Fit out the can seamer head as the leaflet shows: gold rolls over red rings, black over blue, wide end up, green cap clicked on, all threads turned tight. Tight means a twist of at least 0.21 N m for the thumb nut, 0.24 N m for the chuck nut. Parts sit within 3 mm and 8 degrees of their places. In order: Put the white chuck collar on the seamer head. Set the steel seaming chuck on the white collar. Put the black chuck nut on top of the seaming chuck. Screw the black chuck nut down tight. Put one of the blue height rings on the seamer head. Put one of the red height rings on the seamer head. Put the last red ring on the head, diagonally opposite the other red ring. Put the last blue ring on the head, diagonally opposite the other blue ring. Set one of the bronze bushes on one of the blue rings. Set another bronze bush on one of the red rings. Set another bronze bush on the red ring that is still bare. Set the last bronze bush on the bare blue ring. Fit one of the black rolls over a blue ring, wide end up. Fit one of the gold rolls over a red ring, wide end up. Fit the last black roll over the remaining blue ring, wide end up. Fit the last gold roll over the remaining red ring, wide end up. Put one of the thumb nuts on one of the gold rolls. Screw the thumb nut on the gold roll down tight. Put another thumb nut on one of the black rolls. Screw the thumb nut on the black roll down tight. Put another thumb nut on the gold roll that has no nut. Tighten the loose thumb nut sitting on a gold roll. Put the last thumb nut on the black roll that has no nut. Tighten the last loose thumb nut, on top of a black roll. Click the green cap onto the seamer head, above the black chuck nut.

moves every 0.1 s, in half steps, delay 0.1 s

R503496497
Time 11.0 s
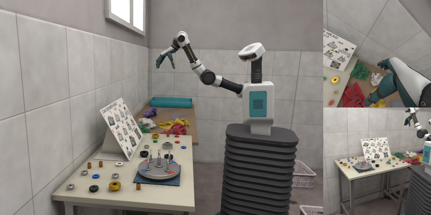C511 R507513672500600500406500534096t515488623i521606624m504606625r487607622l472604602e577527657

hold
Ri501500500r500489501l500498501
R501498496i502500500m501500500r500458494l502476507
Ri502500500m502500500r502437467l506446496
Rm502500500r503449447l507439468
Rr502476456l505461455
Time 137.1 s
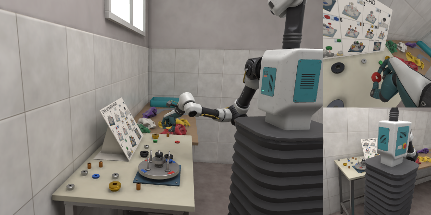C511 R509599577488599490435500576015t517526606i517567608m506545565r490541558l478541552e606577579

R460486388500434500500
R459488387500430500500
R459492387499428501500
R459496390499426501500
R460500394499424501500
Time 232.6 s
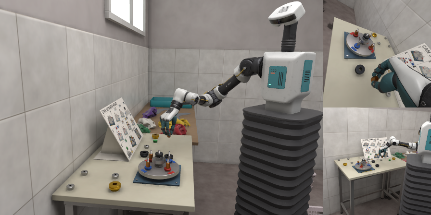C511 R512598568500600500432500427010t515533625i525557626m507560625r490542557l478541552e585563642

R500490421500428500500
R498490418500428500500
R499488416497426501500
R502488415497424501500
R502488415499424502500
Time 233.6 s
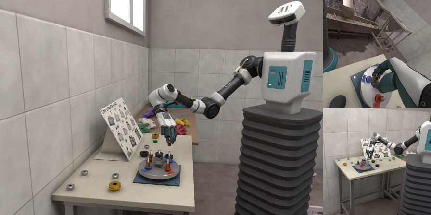C511 R512595527501600499549499413010t515534625i525558626m507560625r490542557l478541552e567563579

R504500482500482500500
R504500495502494501500t502508497
Rt501507498i498495499m499498499r500500501l501499501
R503498499499500502500r500500502
hold
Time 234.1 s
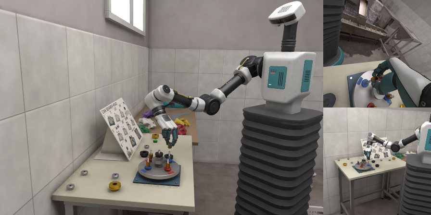C511 R512596522501600500563499423010t516534625i524558626m506560625r490542558l478541553e565557570

Rl500500501
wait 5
R504496501
hold
hold
hold
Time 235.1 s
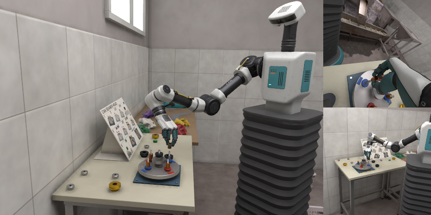C511 R512596522500600499563499423010t515534625i524558627m506560625r490542559l478541554e565558571

R504502501
R505508504
R504512506
R503510503t500507498r500499500
R504510501
R504510500
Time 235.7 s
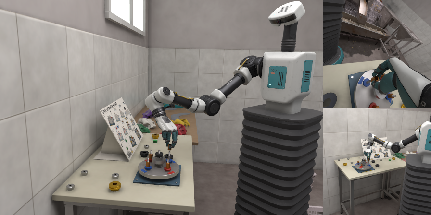C511 R512599523500600499563499423010t515534625i524558627m506560625r490542559l478541554e565558571

R504514500
R503518499
R503520499
R503520499
R504518500
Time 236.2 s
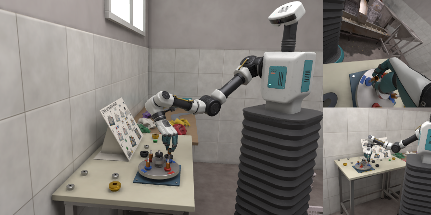C511 R512603523500600499563499423010t515534625i524558627m506560625r490541559l478541554e566559571

R504518500
R504520500
R504520501
R502514501
R504506501
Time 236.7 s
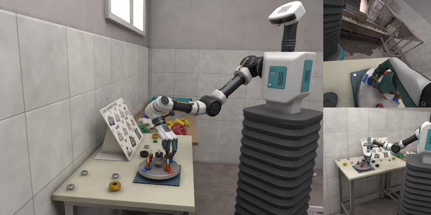C511 R512609523500600499563499423010t514534625i524558626m506560625r490541559l478541554e566559570

hold
hold
hold
Rt501503499i500498499m500499500
Rt501500500i500501500m500499500
Rt500498500i500502500m500502500
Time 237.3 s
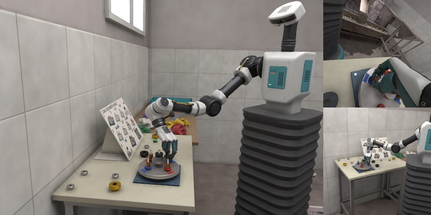C511 R512611523500600499563499423010t514534624i524557626m506561625r490541559l478541554e566559570

Rt500496500i500504500m500504500
Rt500492500i500512500m500509500r500500502l500500501
R503496499t501494500i500510500r500500503l500500502
Ri500506499m501502500r500500503
Ri500500499r500500503l500500502
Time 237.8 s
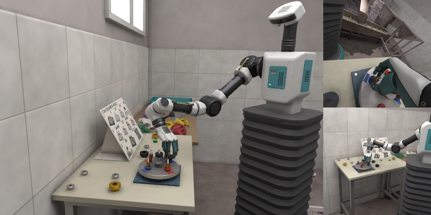C511 R512611523500600499563499423026t514527625i524567626m506569626r490541561l478541555e566559570

hold
Rr500500502l500500502
R503490499r500500502
R504482500
R504468501r500499502l501498502
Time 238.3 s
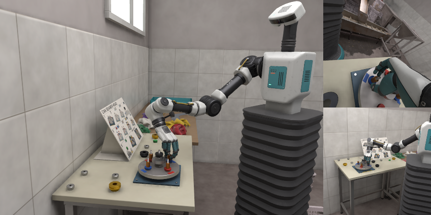C511 R512610523500600499563499423027t515526624i524568625m507567626r490541565l478541558e566559570

R504452501
R502448507t500489500i500512500m500512500l501499501
R503458516500502500500t500485500i500516500m500516500
R503480537503506499500
R504500559502510501500t500493500
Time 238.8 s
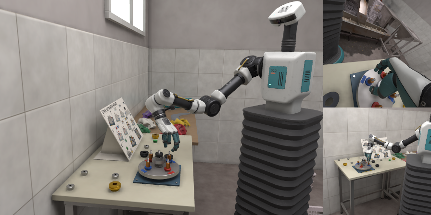C511 R512600527500600500562500421054t515513625i524582625m507582626r490540566l479539559e566560575

R505514579500512500500
R506520592500514500500
R504520593501514498500
R505522583501514498500
R504522563500510500500
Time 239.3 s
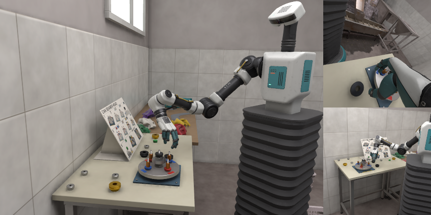C511 R512605546500600500553500415058t515510625i524583625m507583626r490540566l479539559e568566593

R504522540500506500500
R502518518
R502514505500502500500
R502508501
hold
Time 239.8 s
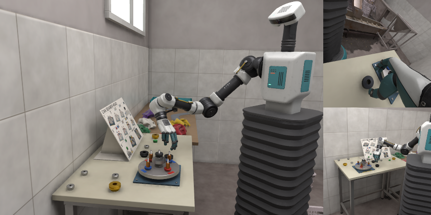C511 R512610554500600500550500413058t515510625i524583625m507583626r490540566l479539559e570568603

hold
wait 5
R503506499
R503516499
R503530499
R503536499
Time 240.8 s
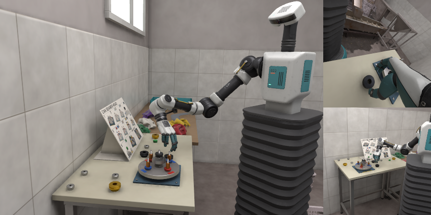C511 R512613554500600500550500413058t515510625i524583625m507583626r490540566l479539559e570568602

R503538499
R503536499
R503528499
R504520501t500508500i500494500m500494500
R504512500t500514500i500488500m500488500
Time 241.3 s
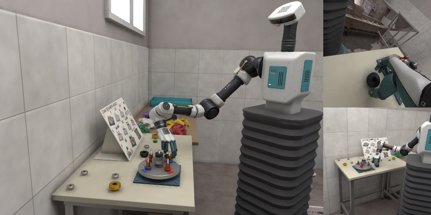C511 R512622554500600500550500413058t515510625i524583625m507583626r490540566l479539559e571569599

R504506500i500488500m500488500
Rt500501500i500499500m500499500
R502498501t501504499i499501500m500500499r500500498l500500499
Rt501509498i499499499m499498498r500500497l500500497
Rt501511498i499497499m499496498
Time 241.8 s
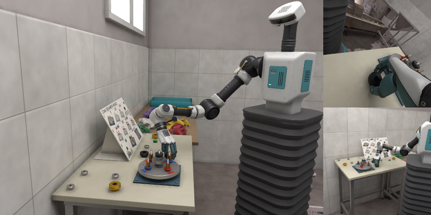C511 R512624554500600500550500413042t515519625i524576626m507576625r490540565l479539559e571569599

Rt500512498i500494499m500493499r500500497l501500497
Rt500510498r500500497l501501498
Rl501501498
Rr500500497l500500498
Rt500511498l500500498
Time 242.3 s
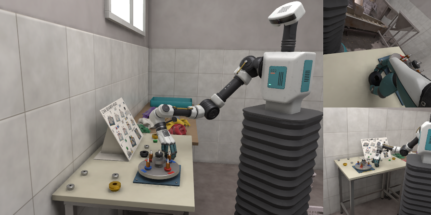C511 R512625554500600500550500413040t515520624i524574625m507575625r491540561l479540555e571569599

R503490499r499500497l500500498
R503480499
R503454497r500501498l500501498
R503424493
R502406477500496500500
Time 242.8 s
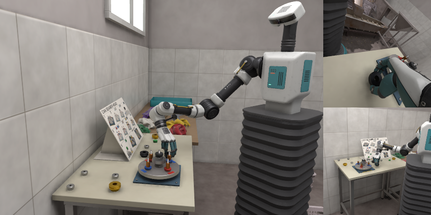C511 R512619553500600500550500413040t515520624i524574625m507575626r490540558l479540552e571569600

R503410458500492500500r499501499l500501499
R502426432500490500500
R501440411500486500500
R501448400500484500500r500502499
R502454403500484500500
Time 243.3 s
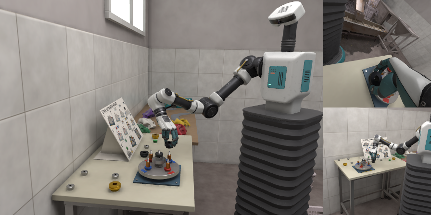C511 R512601538500600500557500418040t515520624i524574625m507575626r490542557l478542551e567565589

R502464420500488500500
R503480446499492502500
R502492471499494502500
R502500488
hold
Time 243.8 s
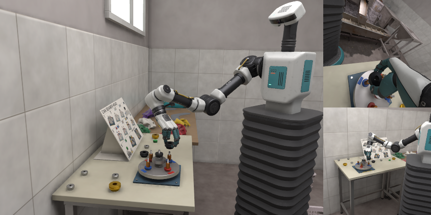C511 R512596523500600500564500423040t515520624i524574625m507575626r490543556l478542551e565558571

R503498499
hold
hold
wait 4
R504500501
R504506501
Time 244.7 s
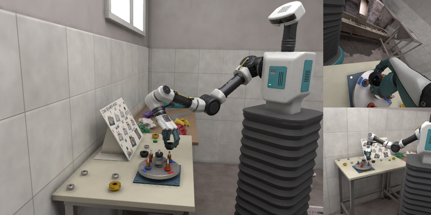C511 R512597522500600500564500423040t515520624i524574625m507575626r490543556l478542551e565558571

R502508501
R502508501
R503506499
R504510500
R504512500
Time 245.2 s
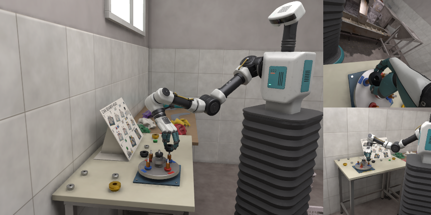C511 R511599523500600500564500423040t515520624i524574625m507575626r490543556l478542551e565558571

R504516500
R504518500
R504520501
R502518501
R503518499
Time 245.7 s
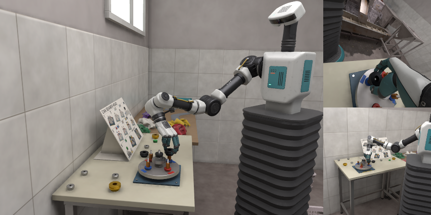C511 R512605523500600500564500423040t515520624i524574625m507575626r490543556l478542551e566558570

R504518500
R504516500
R503512499
R503504499
hold
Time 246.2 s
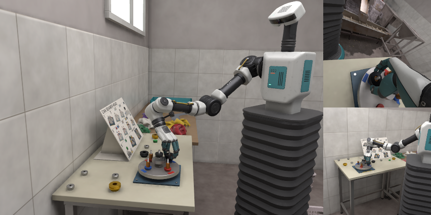C511 R512611523500600500564500423040t515520624i524574625m507575626r490543556l478542551e566558569

R504496501
hold
hold
hold
R503496499t501505499i499497500m500496499
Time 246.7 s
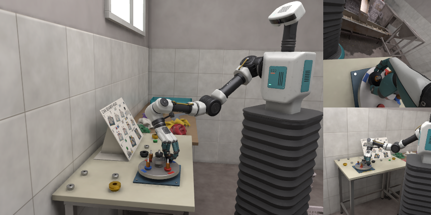C511 R512611523500600500564500423040t515520624i524574625m507575626r490543556l478542551e566558570

Rt500501500i500499500m500499500
Rt500498500i500502500m500502500
Rt500496500i500505500m500505500
Rt500494500i500507500m500507500r500499502l500499501
Ri500505500m500504500r500497503l500498505
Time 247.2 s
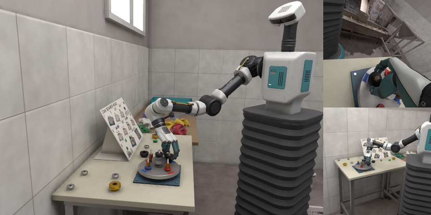C511 R512611523500600500564500423047t515516624i524578625m507579626r490543556l478542551e566558569

Ri500502500r500499505l500499504
Rr500499503l501498504
Rr500500502l501499504
Rr500501504l501499504
R504490501r500500504l500501503
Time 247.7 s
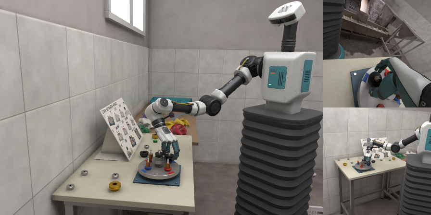C511 R512611523500600500564500423054t515512624i524581625m507582626r490541561l479539557e566558569

R504480501r500500502l500500502
R502466501r500500502
R504450501r500499501
R498446510t500498500i500502500m500502500
R491456529r500499501
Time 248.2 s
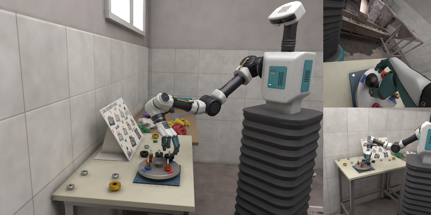C511 R511602523499600500564500423055t515512624i524581625m507582626r490540565l478539560e565558571

R480470554
R473480579500502500500
R468488597501506498500
R469494606500510500500
R470496608500514500500
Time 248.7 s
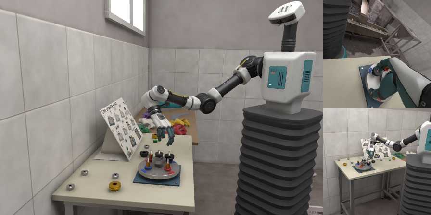C511 R505598540500600500562500421058t515511624i524583625m507583626r490540566l478539560e562557581

R475500608502518501500
R475500606500520500500
R479502607500522500500
R480502610500526500500
R483504609500528500500
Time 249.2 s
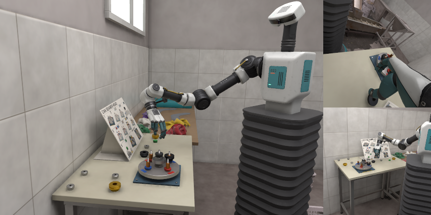C511 R498599568500600500548500412058t515510624i524583625m507583626r490540566l478539560e560556604

R483504609500530500500
R485504610500532500500
R488504611500534500500
R491506610500534500500
R493508610500538500500
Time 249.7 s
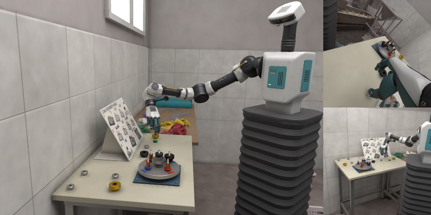C511 R493601597500600500521500402058t515510624i524583625m507583626r490540566l478539560e563550627

R496508609500540500500
R499508611502544501500
R500510609502546501500
R503512606500548500500
R507516603500548500500
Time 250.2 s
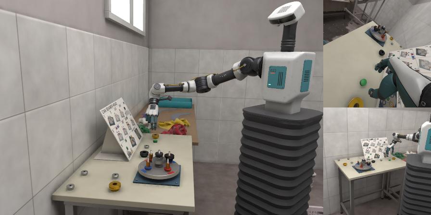C511 R491605625501600500484500401058t515510624i524583625m507584626r490540566l478539560e569539646

R509518584500542500500
R511520557502530501500
R509516527502518501500
R507510509
R504504500
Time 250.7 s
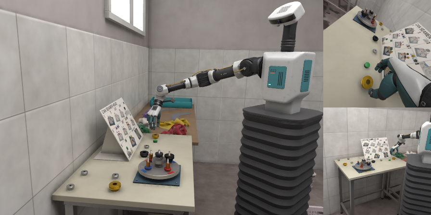C511 R493610641501600500457501410058t515510624i524583625m507584626r490540566l478539560e573530655

hold
hold
hold
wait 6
R506494496
hold
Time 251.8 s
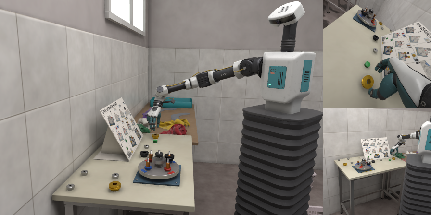C511 R493611641501600501457501410058t515510624i524583625m507584626r490540566l478539560e573531655

hold
hold
R504504500499496502500
R506514500497490501500
R507526498497488501500
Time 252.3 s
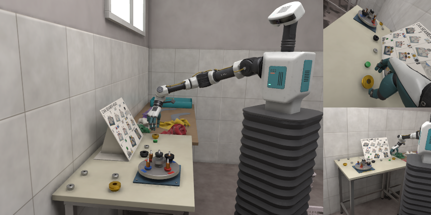C511 R493612642500600500459500409058t515510624i524583625m507584626r490540566l478539560e573531655

R505534498499490502500
R506538496502494501500
R506536496
R505528498
R505518498t500506500i500494500m500494500
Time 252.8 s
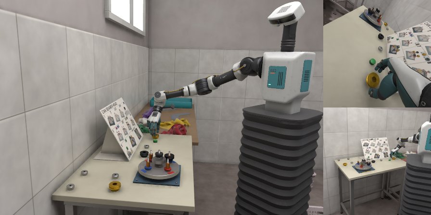C511 R493622642500600499465500406058t515510624i524583625m507584626r490540566l478539560e570542646

R506510496t500512500i500488500m500488500
R506504496t500512500i500488500m500487500
Rt500503500i499499500m500499500
R505496498500500500500t500503500i499500500m499499499r500500499l500500499
Rt501508498i499498499m499497498r500500497l501500498
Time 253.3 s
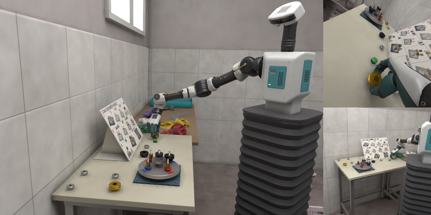C511 R493624641500600500465500406043t515518625i524575626m507576626r490540566l478539560e569544642

Rt501510498i500495499m500494498l501501497
Rr500500497
Rt500511498i499493499m500493498r500500497l501500497
Rm500493499r500500497l500500498
Rr500500497l500500498
Rr500500497l500500498
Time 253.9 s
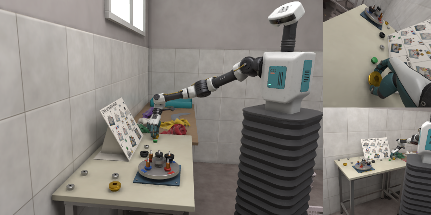C511 R493625641500600499465500406040t515519624i524574625m506575625r490540561l479539555e568545642

R505488498
R505476498i500495499r500501498l500501498
R503454493
R503430482
R498418461500498500500r499501499l500501499
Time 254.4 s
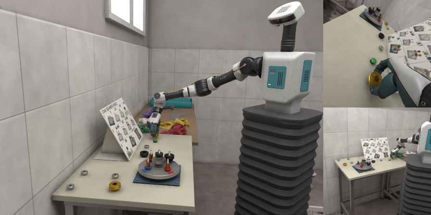C511 R493619641500600500465500406040t515519624i524574625m507574626r490541558l479540552e571540649

R495420434
R488430412500498500500
R486442399r500501499l500501499
R484452394
R485458392
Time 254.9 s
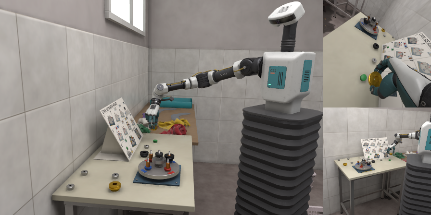C511 R490603622500600500466500406040t515519624i524574625m507574626r490542556l478542551e572533652

R486462390
R486466388
R489470387
R489474385
R491476386499502502500
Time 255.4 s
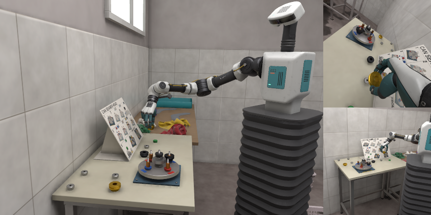C511 R486596597500600500466500406040t515519624i524574625m507574626r490542556l478542551e569545642

R495478387
R498480386500502500500
R500482385500504500500
R502486386
R506488387499504502500
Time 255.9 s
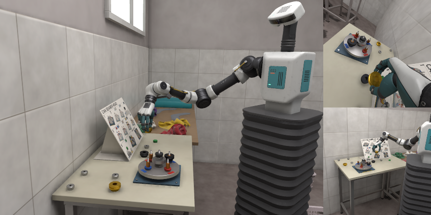C511 R484592568500600499464500407040t515519624i524574625m507574626r490542556l478542551e564558617

R510492386499504502500
R515496386500506500500
R518502389502506501500
R525508394501506503500
R527514412499506502500
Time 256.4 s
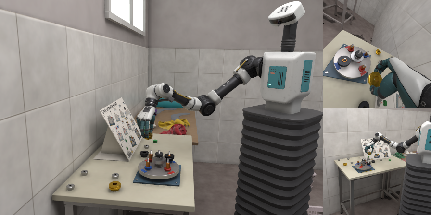C511 R486591539501600500460500408040t515519624i524574625m507574626r490542556l478542551e565563590

R523514438
R515512465
R508508484499502502500
R506504496
hold
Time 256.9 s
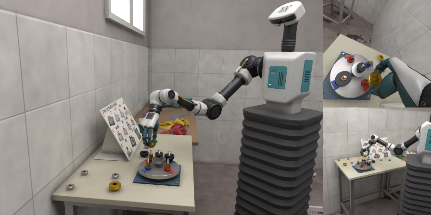C511 R490596524500600499457499410040t515519624i524574625m507574626r490542556l478542551e569565578

hold
hold
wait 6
R502496501
R501496503
hold
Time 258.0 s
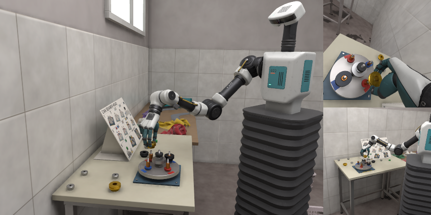C511 R490596525500600499457499410040t515519624i524574625m507574626r490542556l478542551e570565578

hold
hold
R504500500
R504506500
R504510500
R502508501
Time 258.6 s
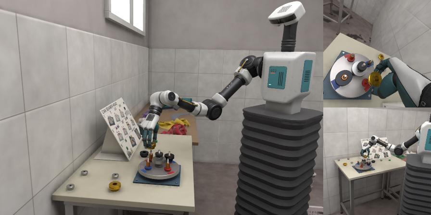C511 R490598525500600499457499410040t515519624i524574625m507574626r490542556l478542551e570566579

R502508501
R503510499
R503514499
R504516500
R504516501
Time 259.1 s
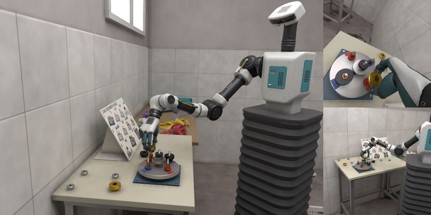C511 R490603525500600499457499410040t515519624i524574625m507574626r490542556l478542551e571566579

R504518500
R503518499
R503520499
R502518501
R504518501
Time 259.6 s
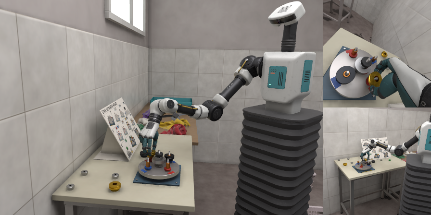C511 R490608525500600499457499410040t515519624i524574625m507574626r490542556l478542551e571567578

R502512501
R503506499
hold
hold
R502498501t500509499i499496500m500495499r500501500
